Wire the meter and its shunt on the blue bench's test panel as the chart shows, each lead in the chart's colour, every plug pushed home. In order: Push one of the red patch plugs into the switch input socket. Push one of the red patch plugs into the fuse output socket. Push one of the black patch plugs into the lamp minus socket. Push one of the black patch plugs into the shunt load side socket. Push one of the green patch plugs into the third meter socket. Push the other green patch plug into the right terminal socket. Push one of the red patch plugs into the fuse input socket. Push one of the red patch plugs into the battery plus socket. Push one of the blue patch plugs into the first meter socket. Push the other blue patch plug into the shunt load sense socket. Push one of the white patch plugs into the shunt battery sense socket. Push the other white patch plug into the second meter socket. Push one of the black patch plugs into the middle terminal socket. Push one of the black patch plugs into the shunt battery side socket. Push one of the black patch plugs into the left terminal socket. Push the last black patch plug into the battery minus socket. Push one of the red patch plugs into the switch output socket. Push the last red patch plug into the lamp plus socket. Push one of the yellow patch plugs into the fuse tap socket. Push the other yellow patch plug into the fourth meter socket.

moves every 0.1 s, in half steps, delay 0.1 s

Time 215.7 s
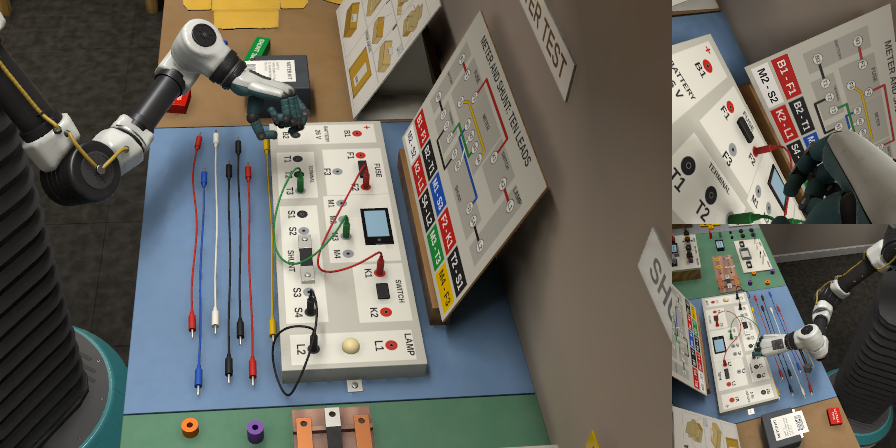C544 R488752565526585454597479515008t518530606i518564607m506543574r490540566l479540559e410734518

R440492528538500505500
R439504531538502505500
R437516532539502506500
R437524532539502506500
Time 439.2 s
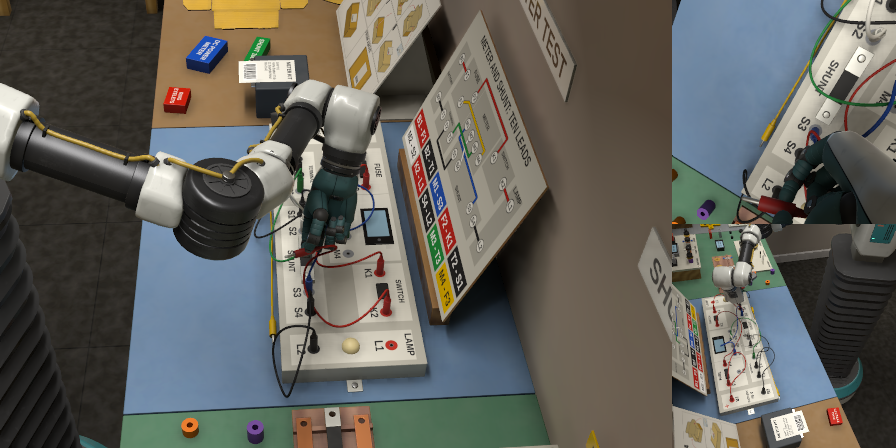C544 R502742482481541411492590543001t517535606i519556608m507545563r490543556l478542551e473687449

R521496489491528470500
R521498489491526470500
R523498488490526469500
R520498487490526469500
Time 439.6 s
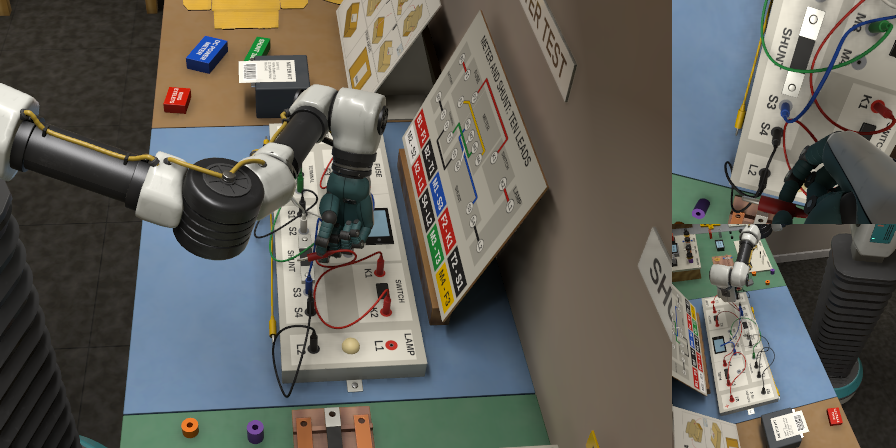C544 R507743480472540413518591536001t517535606i519556608m507545563r490543556l478542551e473686449

R520496487491528470500
R521496485493528469500
R521498485493528469500
R523496484492526468500
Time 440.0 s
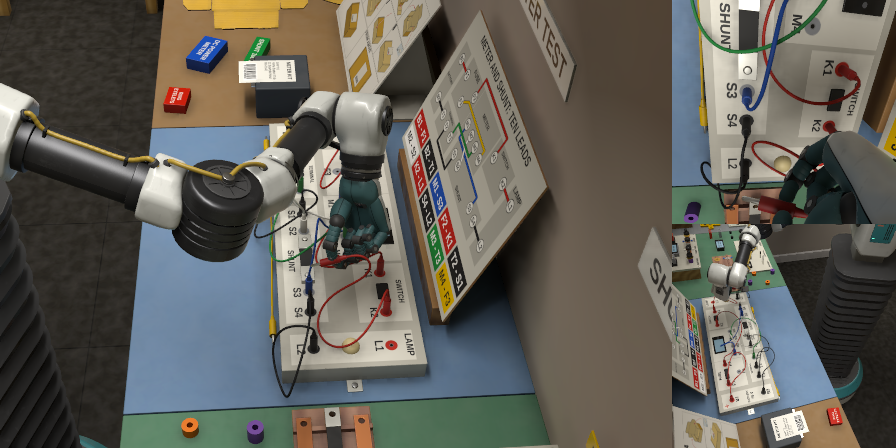C544 R511743478464542417542587525001t517535606i519556608m507545563r490543556l478542551e473686448

R521498485493528469500
R522498482493528469500
R521500480494528471500
R521500480494528471500
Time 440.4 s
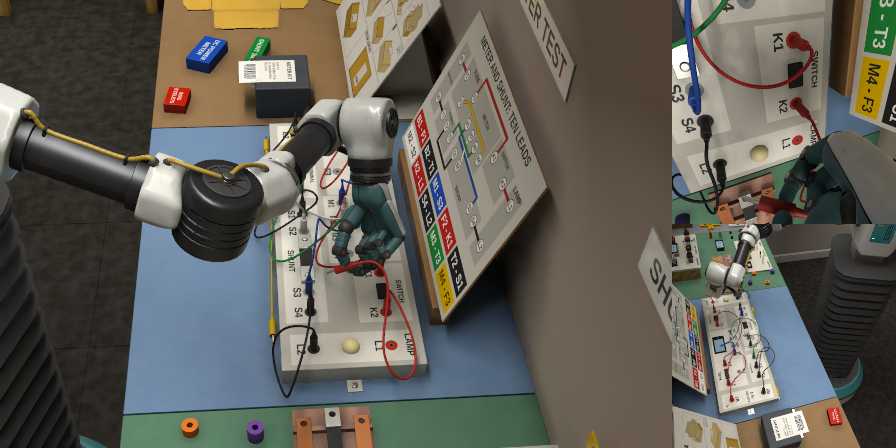C544 R516743475458546422563577511001t517535606i519556608m507545563r490543556l478542551e472686448

R521500480495528470500
R519502481494528468500
R520504478494528468500
R517508478495528470500
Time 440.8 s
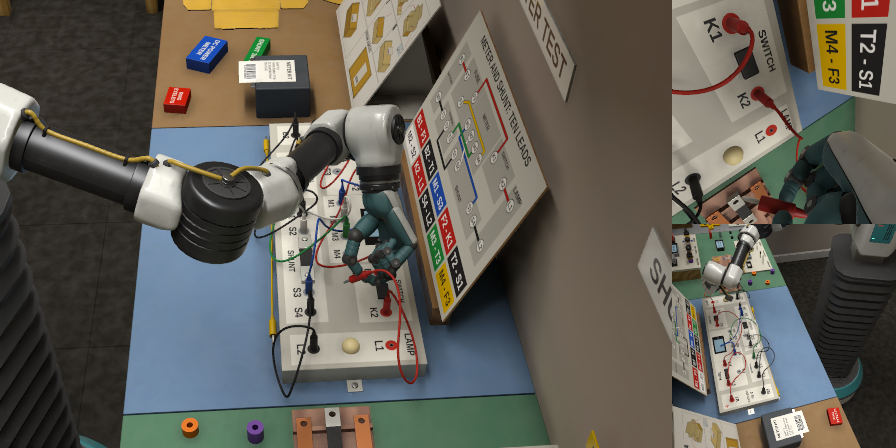C544 R521745472453552429578562494001t517535606i519556608m507545563r490543556l478542551e472687447

R517510478497528469500
R515514479497528469500
R512516478499528468500
R511518479499526468500
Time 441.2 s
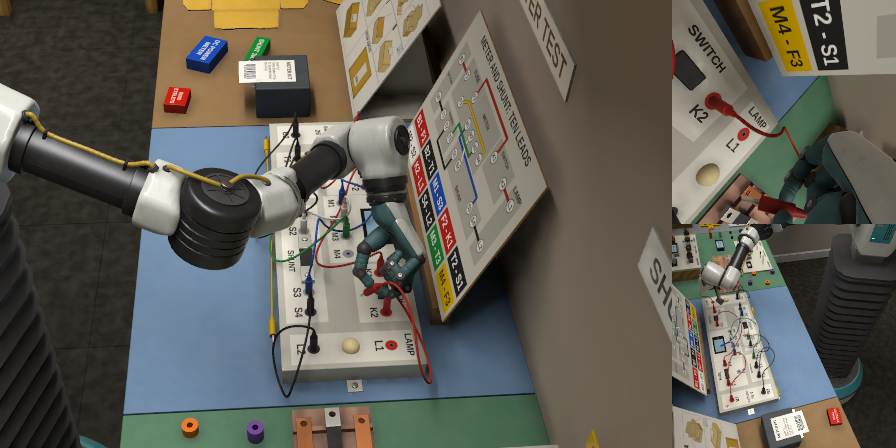C544 R525748468452561437587544477001t517535606i519556608m507545563r490543556l478542551e471689447

R509520480498526466500
R506526480499526468500
R504528481500526467500
R502530480502526466500
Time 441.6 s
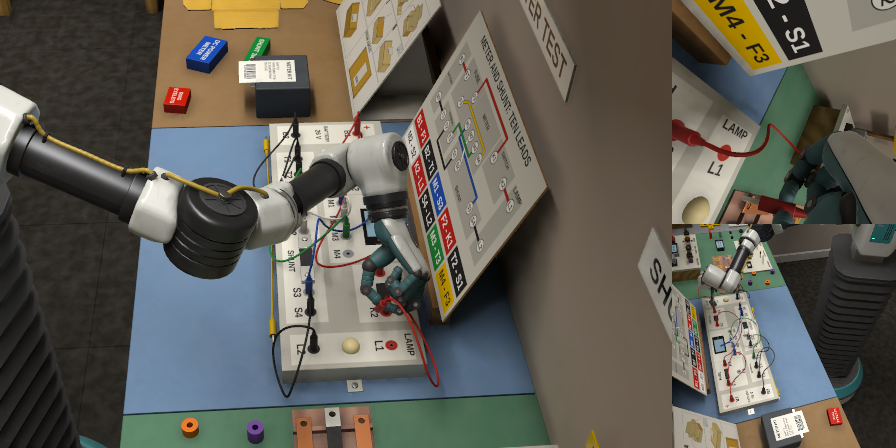C544 R528753465456571445588525460001t517535606i519556608m507545563r490543556l478542551e470692446

R500530481502524466500
R498530482502522468500
R496526486501518471500
R495518489502514477500
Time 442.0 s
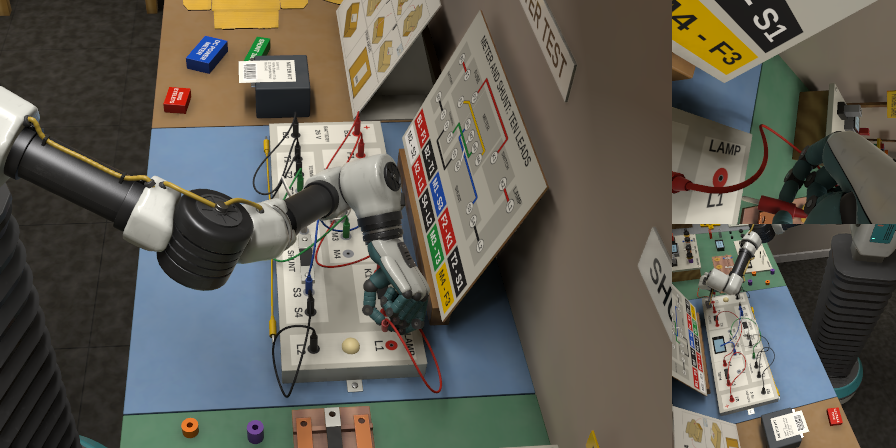C544 R530761462464581453584506446001t517535606i519556608m507545563r490543556l478542551e468695443

R496512493502510485500
R496514493
R495520496
R491520494
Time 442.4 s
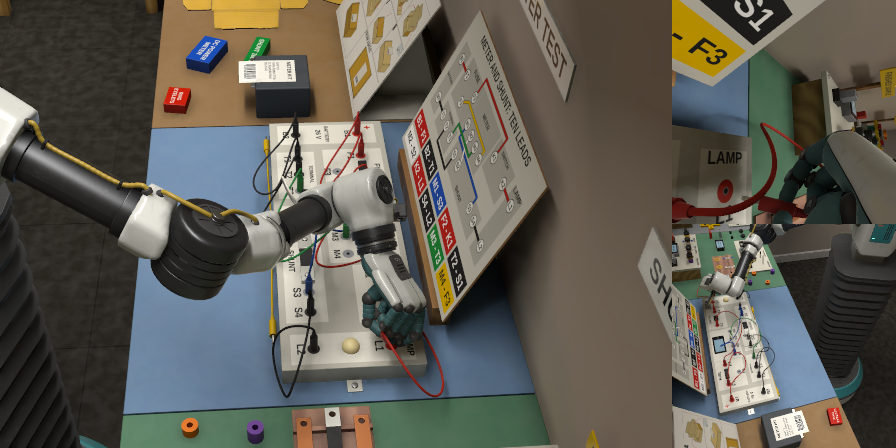C544 R530765460470585456580497440001t517535606i519556608m507545563r490543556l478542551e467698442

R490516492
R491506494
R493500497
hold
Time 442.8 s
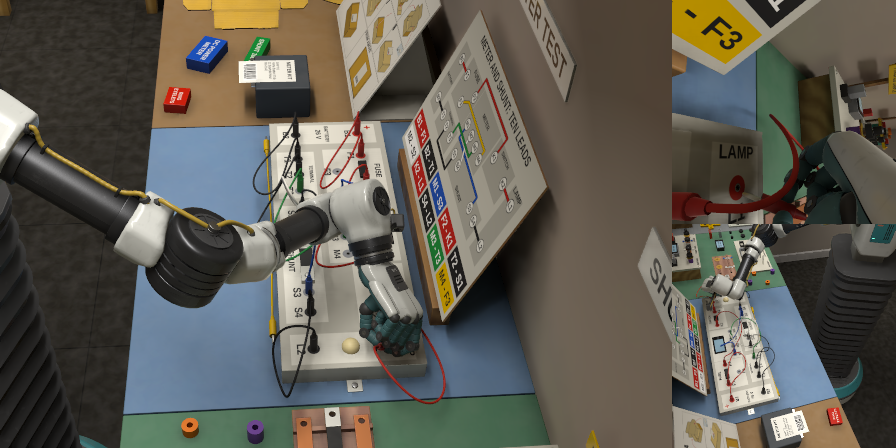C544 R529769459470585456580497440001t517535606i519556608m507545563r490543556l478542551e465701442

hold
hold
hold
hold
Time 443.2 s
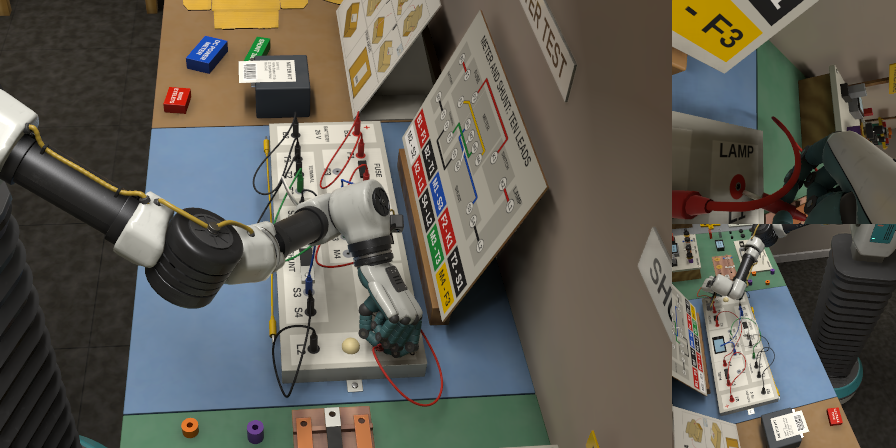C544 R529769459470585456580497440001t517535606i519556608m507545563r490543556l478542551e465701442

R494496499
hold
hold
hold
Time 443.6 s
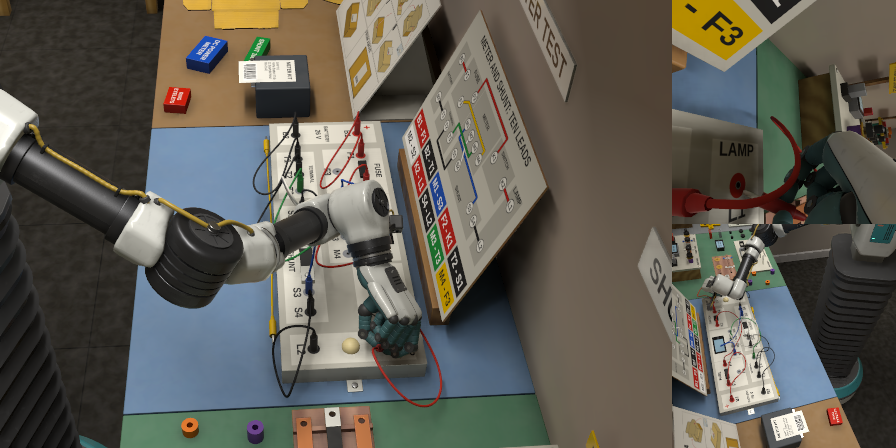C544 R528769458470585456580497440001t517535606i519556608m507545563r490543556l478542551e465700442

R503492505493500504500
R506492510488502507500
R503498512488502507500t501510496i501491495
R498502508t502511495i502489494
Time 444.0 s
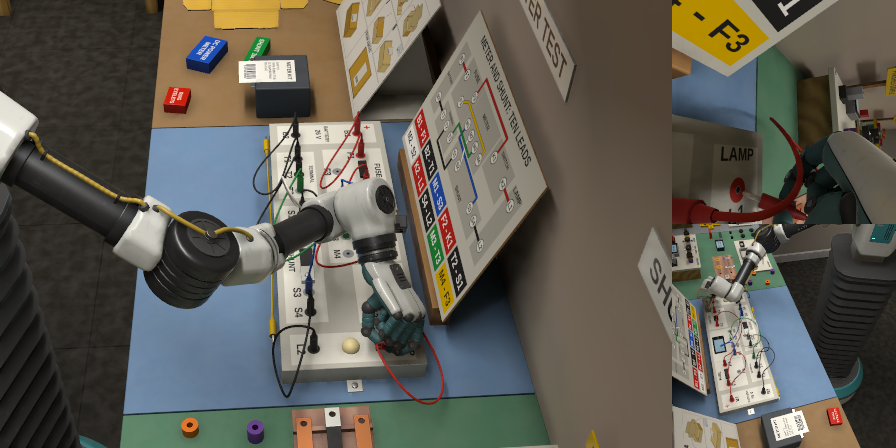C544 R530768459467582453580497439001t517535606i519556608m507545563r490543556l478542551e464706446

R498502504t502513493i502487492
R498500504t502512494i503488493r500500499
R500496504497500499500t502508496i502492495m500500499
R503492508496500500500t501508496
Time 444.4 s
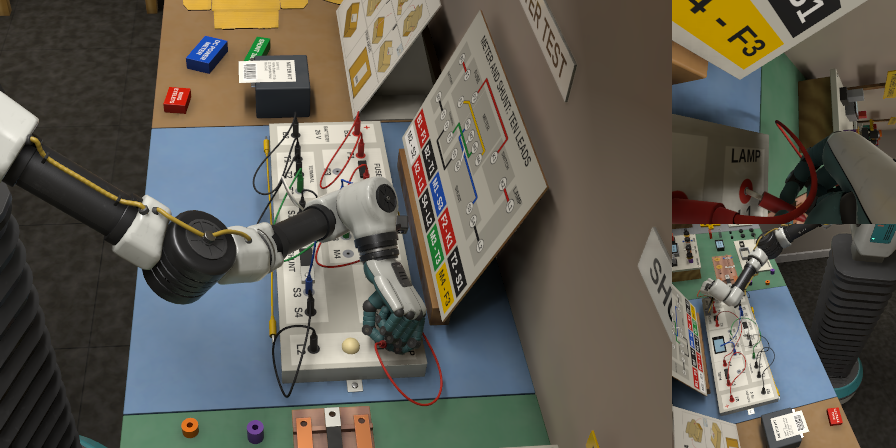C544 R530769461466581451580497440000t517535606i519556608m507545563r490543556l478542551e462710451

R504492510494498501500
R506492513492498503500
R507494515490498504500t501510495i501490494m500500501
R508494516490498504500t502513494i501488493
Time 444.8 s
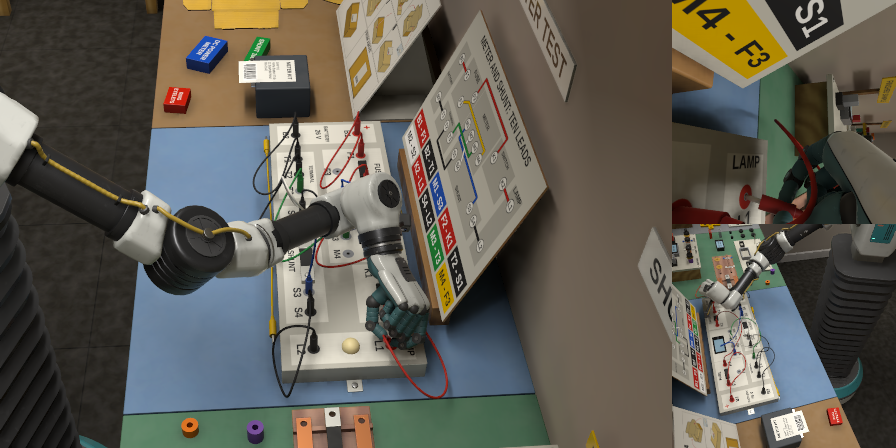C544 R531768462466578448580495440001t517535606i520556608m507545562r490543555l478542551e461713457

R508496516490498504500t503515492i503486491
R506498513492498503500t503516491i503484490
R500500512494498501500t504518489i502482487
R499500506496498500500t504519489
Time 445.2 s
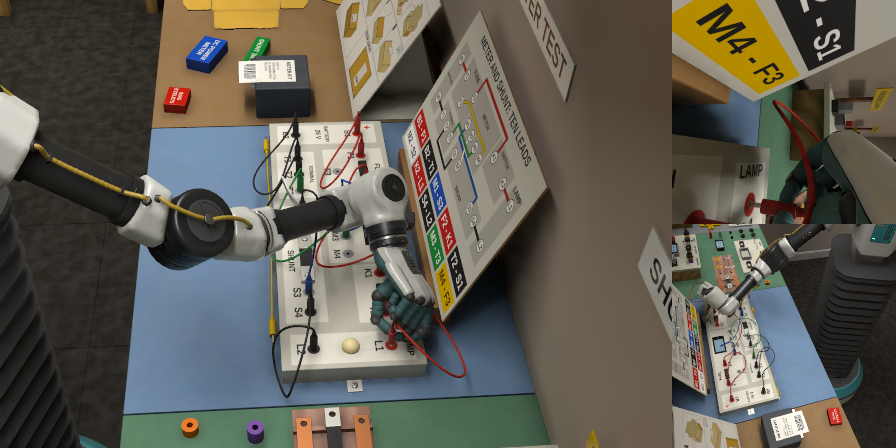C544 R533768465464574443581494441001t516535606i518556609m507545563r490543555l478542551e460715469

R498500504i505481487
hold
hold
hold
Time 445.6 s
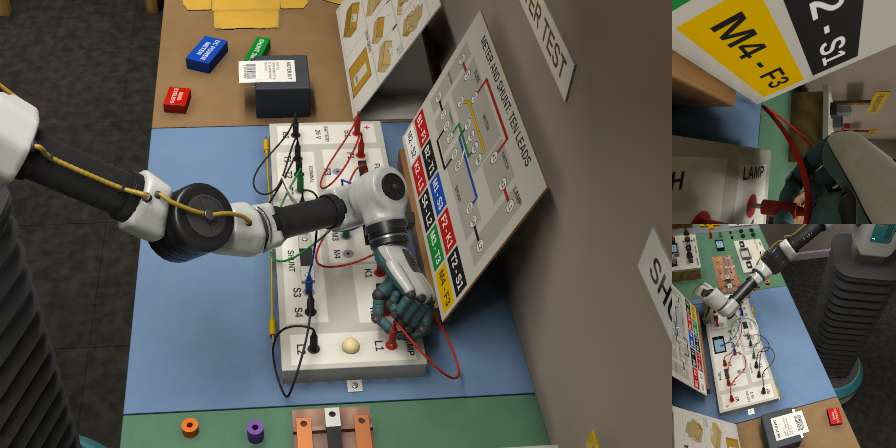C544 R533768465464573441581493442000t516535606i518556609m507545563r490543555l478542551e459715472

hold
hold
hold
hold
hold
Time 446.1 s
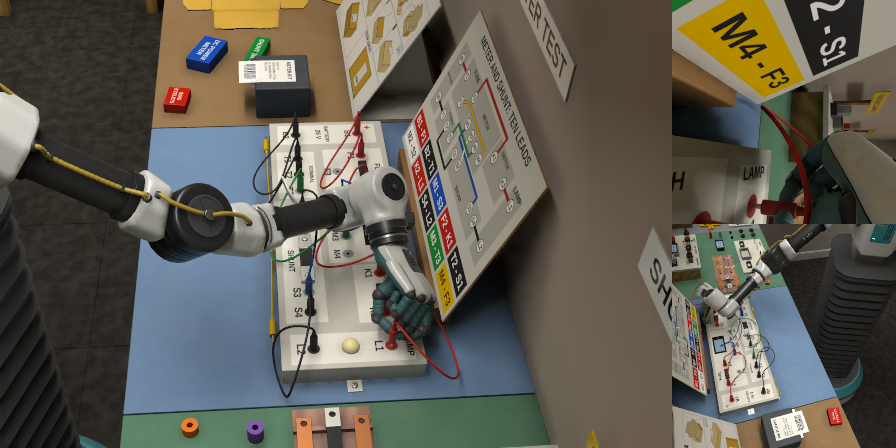C544 R533768465464573441581493442000t516535606i518556609m507545563r490543555l478542551e459715472

hold
R496500500497500495500t504522486i505478483
R495502503495500492500t505528480i507473477
R493504504494500490500t506529478i507473475
R493508504495498492500i507472475
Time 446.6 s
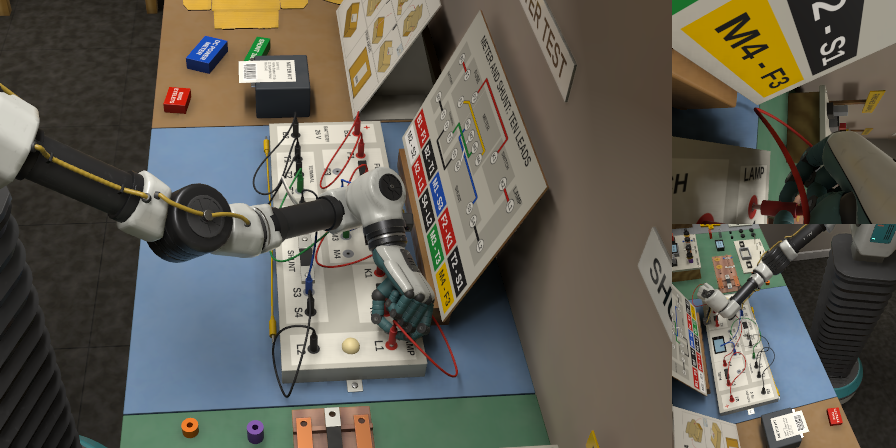C544 R533768465467573440581489442000t516536606i518557610m507545563r490543555l478542551e459716473

R494510501495496492500
R494514501494490490500
R494518501495480492500
R494522499496470493500
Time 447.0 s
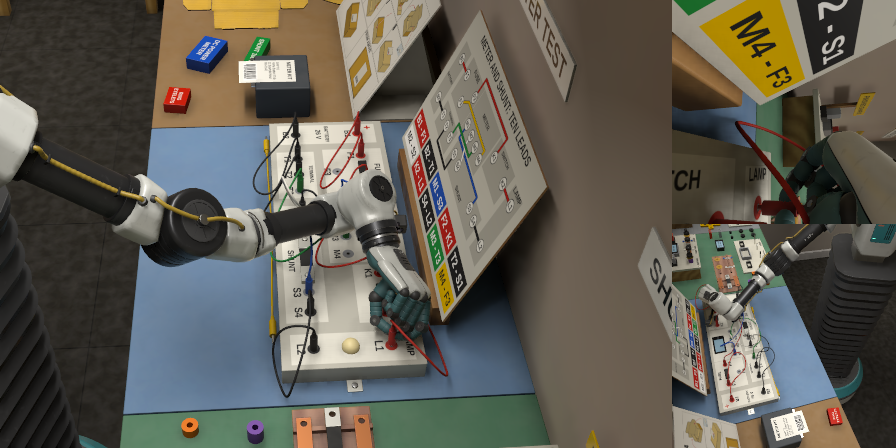C544 R533769466474572436582482446000t515537606i518557610m507545563r490543555l478542551e457718472

R493524497496464498500
R493526497497464499500
R493522497498466501500i508470473
R494520499498470501500
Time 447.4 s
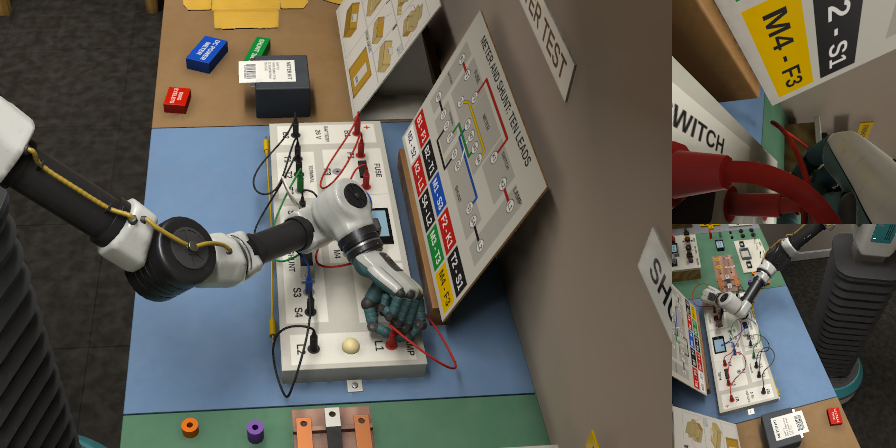C544 R533771466490572431592480466000t514538605i518558610m507545563r490543555l478542551e455721460

R496520498498478501500
hold
Rt507526482
hold
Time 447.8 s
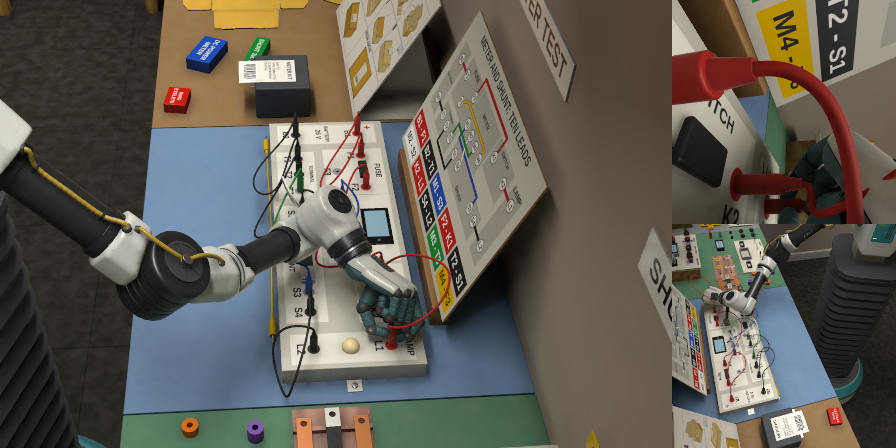C544 R533771466499571430595479477000t514539604i518559610m507545563r490543555l478542551e454720452

hold
hold
hold
hold
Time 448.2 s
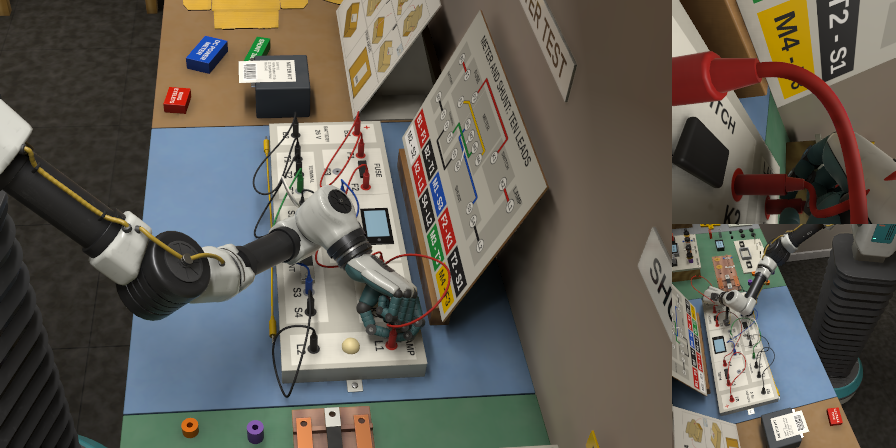C544 R533772466499571430595479477000t513539604i518559610m507545563r490543555l478542551e454720451

R496506498t508524487i507470479r500500501l500500501
R496498500t506507509i501486503m500499504r500499504
R497494502t502476521i497522517m500498507r500498508l501499504
R496494505t501459517i496538513m500497509r500498505l502496506
R496486512t499455508i498543505m500500504l501498507
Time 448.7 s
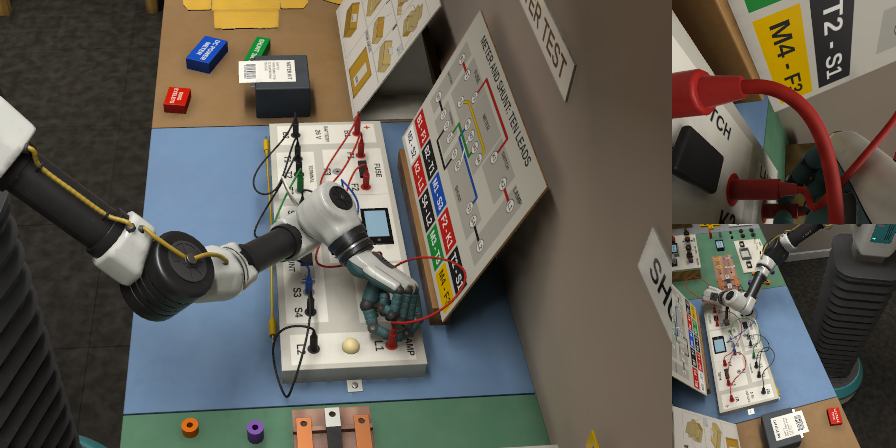C544 R534771467499572430595480478001t516536615i517559619m507544566r490542559l478542552e455719451

R498470523t501457498i501524498m499501505r500500502
R499450529t506469494i501507499
R500430531502500499500t504484495m500500503r500500502l500500501
R486420535506494499500t501505502r500500502
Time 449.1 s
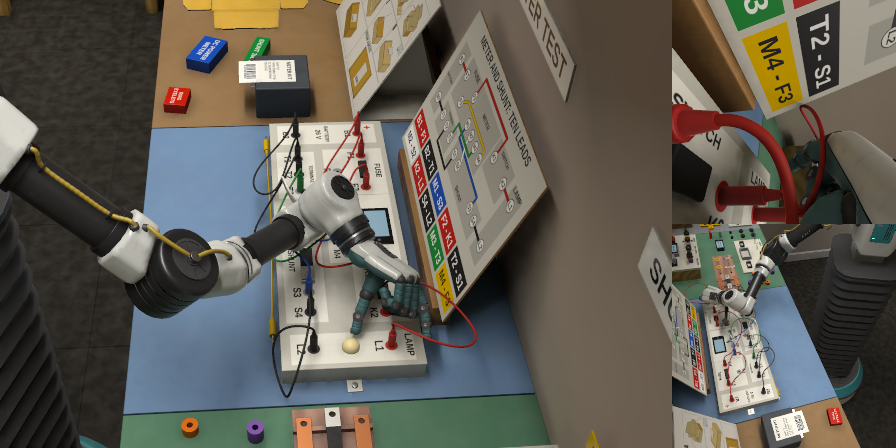C544 R534766470498571430595480478072t514485622i515600625m506544574r490541563l478540559e456718452

R465422538509486499500t500513504
R435436543512480500500t499513504
R414456547514480500500
R396478548516478499500r500499501
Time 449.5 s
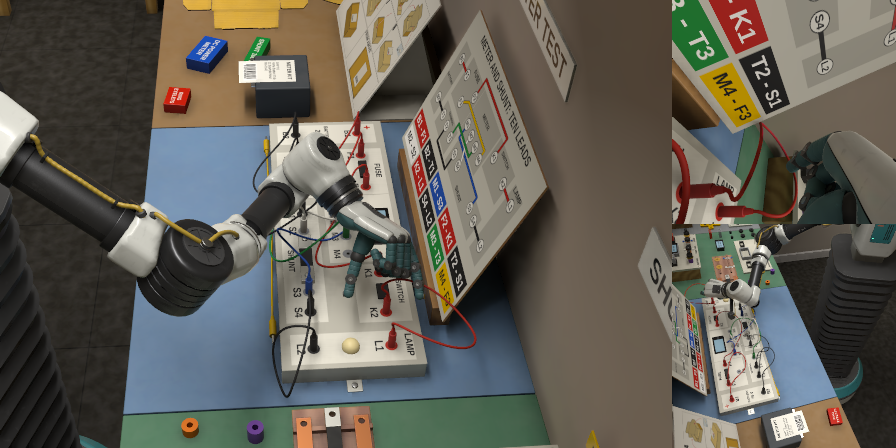C544 R529752478505575434597480484064t515492624i515599625m506544575r490541565l478539559e462707443

R390490550517478501500t500501500
R383500547518480503500e526424489
R383502542519482504500e516448495
R382506533522484505500e504480491
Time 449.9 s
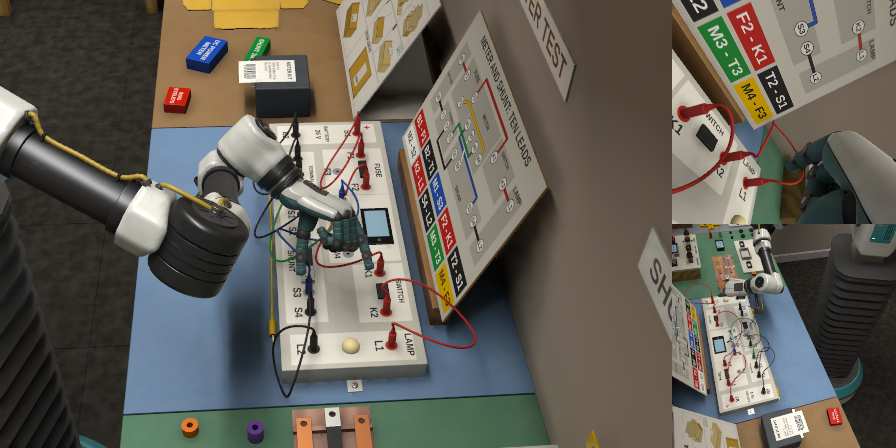C544 R509750487514582444598481497062t515495624i515599625m506544575r490540566l478539559e468690438

R385510527524486509500e509468499
R388528513523490514500e508464497
R398548502524492520500e510464501
R421566495522496524500e503480493
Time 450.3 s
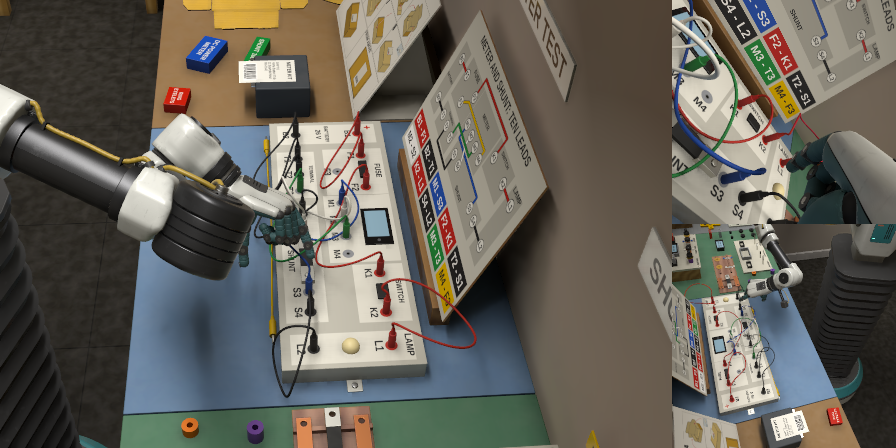C544 R486753492515590459599485505062t515495624i515599625m506544575r490540566l478539559e470683437

R444570493519496523500e500486493
R464558492513498520500e499494494
R477542493510500515500e497498492
R487520498e497502492
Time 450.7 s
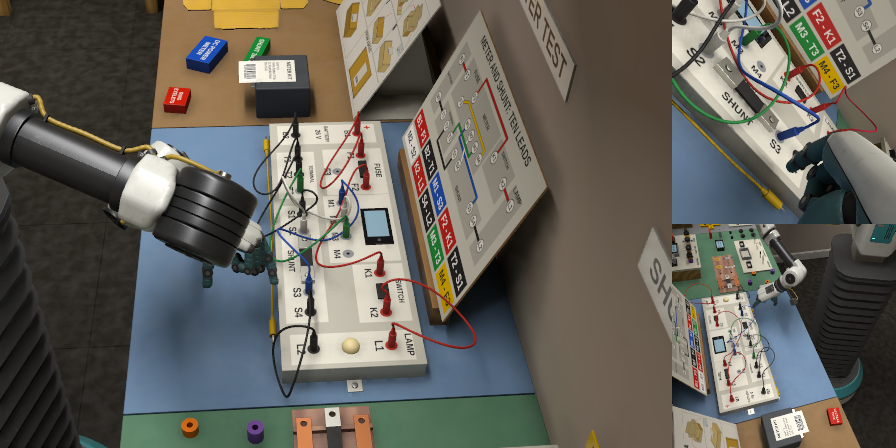C544 R474765490503596471600499507062t515495624i515599625m506544575r490540566l478539559e471678437

hold
hold
hold
hold
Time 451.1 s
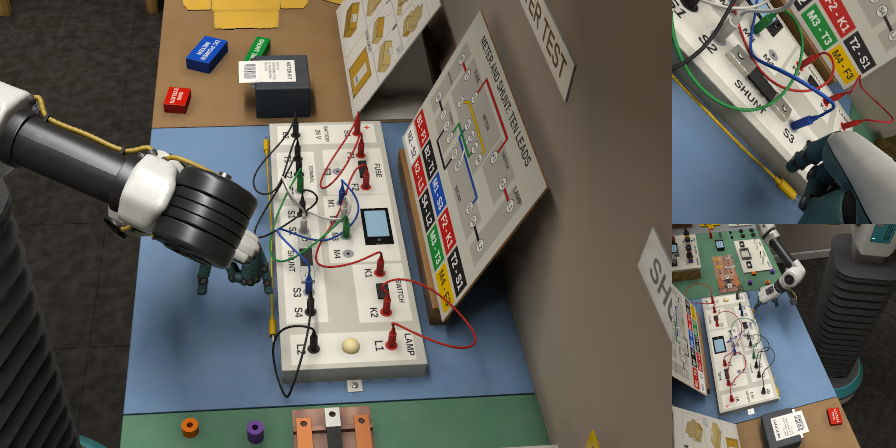C544 R473768490499596473600502507062t515495624i515599625m506544575r490540566l478539559e471678436

hold
hold
R499502506
hold
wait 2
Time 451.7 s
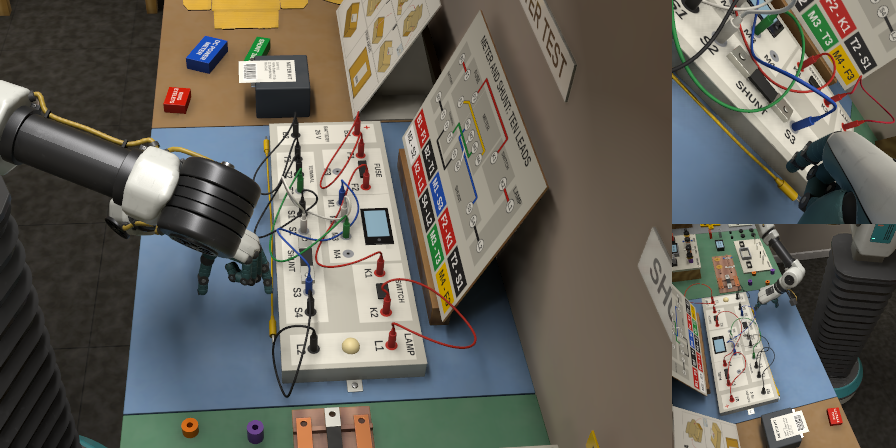C544 R473769490500596473600502507062t515495624i515599625m506544575r490540566l478539559e472676439

hold
R501516502501500502500
R502534503502498503500
R500536504
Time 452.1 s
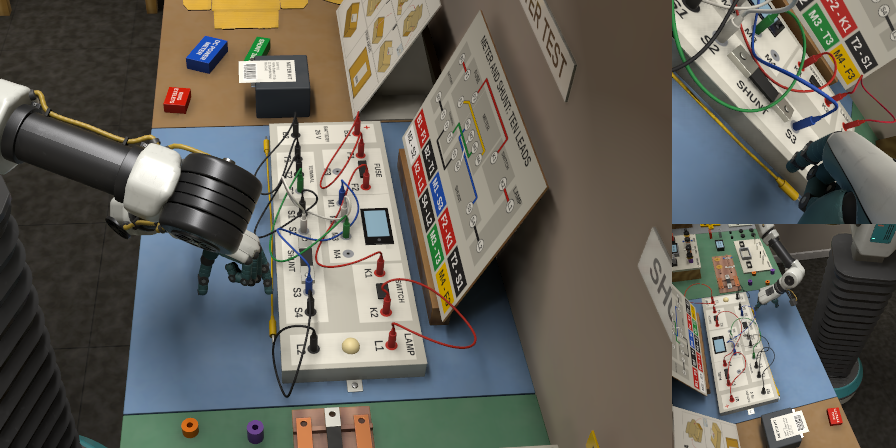C544 R473770490499596473600503506062t515495624i515599625m506544575r490540566l478539559e473675441

R499520506
hold
hold
hold
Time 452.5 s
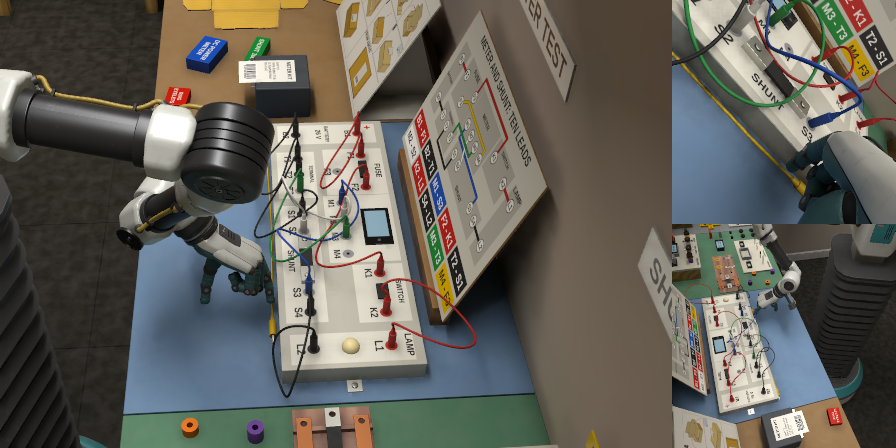C544 R473775491498596474600504507062t515495624i515599625m506544575r490540566l478539559e476668453

hold
hold
R498496501
hold
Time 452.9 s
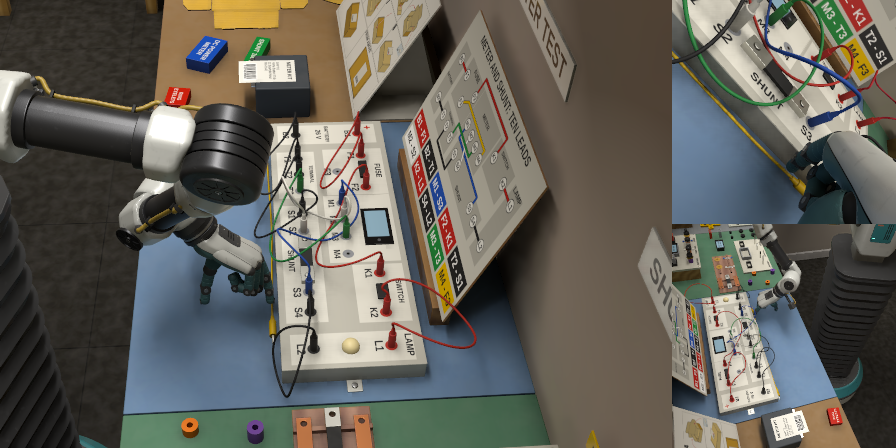C544 R473775490498597474600504507062t515495624i515599625m506544575r490540566l478539559e476668453

hold
hold
R496484500
R494472501
